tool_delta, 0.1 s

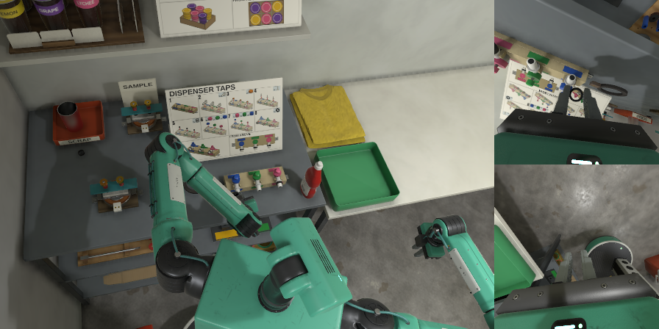R 726 1286 473, -1 100 0, 2 0 -100, 17. L 95 1375 698, -16 59 79, -92 19 -33, 25. Base. Camera 1453, 8 85 52, 100 -10 0

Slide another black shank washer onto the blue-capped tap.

R500500500500500500500 L513489499502499511490 B500500500
